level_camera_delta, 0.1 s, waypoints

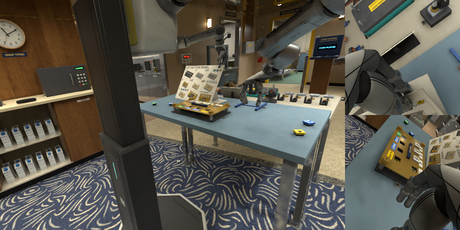R 341 226 733, 0 100 0, -53 0 85, 43, tips 14 21 134, 26 81 135, 7 81 135, -11 44 71. L 331 91 1219, -37 87 -34, -63 -50 -60, 0, tips 17 -41 134, 26 -55 135, 7 -57 135, -11 -47 60. Base. Camera 1196, -3 33 94, 100 9 0

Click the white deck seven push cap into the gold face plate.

R500500500500499500501t500500500i500500500r500500501 L499501497500496500500t501485495i497507498m499506497r500501500 B500500501
